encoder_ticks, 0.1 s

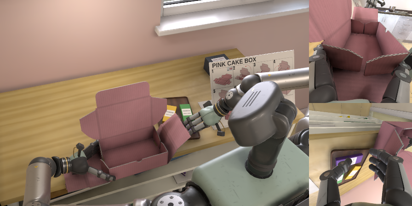R joints 116 63 -118 135 -43 -5 70, 475 -131 942, 35 49 -80, -9 87 49, 43, tips 0 -31 145, 23 29 146, 0 30 147, -23 29 146. L joints 76 61 -100 80 -31 68 128, 536 226 892, -9 -96 -25, -100 9 0, 126, tips 0 94 133, 23 -87 141, 0 -85 143, -23 -83 144. Torso joints 660. Base. Camera -246 496 1920, 64 -39 -67, -49 -87 3
3371,2764,709,3584,1555,1996,2850,43,0,-31,145,23,29,146,0,30,147,-23,29,146,2916,2745,914,2956,1696,2823,3506,126,0,94,133,23,-87,141,0,-85,143,-23,-83,144,660,0,0,2048

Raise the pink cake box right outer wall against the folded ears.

3364,2766,718,3582,1575,2004,2846,43,0,-31,145,23,29,146,0,29,147,-23,30,146,2916,2746,915,2958,1696,2821,3506,126,0,91,135,23,-84,142,0,-84,143,-23,-80,146,660,0,0,2048
